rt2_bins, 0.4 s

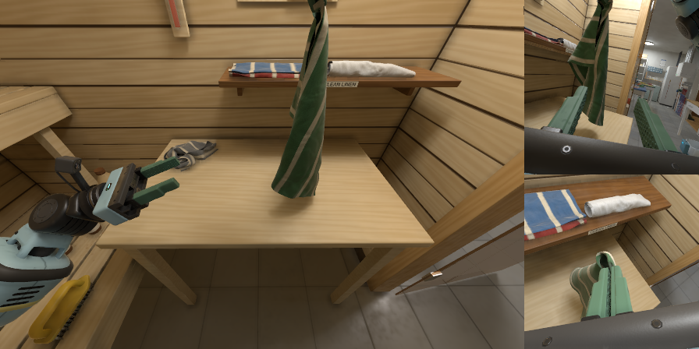R 612 -89 1285, 56 -57 -60, -38 -82 43, 2. L 474 178 1034, 30 -92 26, -95 -31 -1, 59. Base. Head 0 42. Camera 216 0 1262, 74 0 -67, 0 -100 0

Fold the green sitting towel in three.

0 130 125 133 97 162 159 253 128 128 128 128 128 128 119 128 128 128 128 128
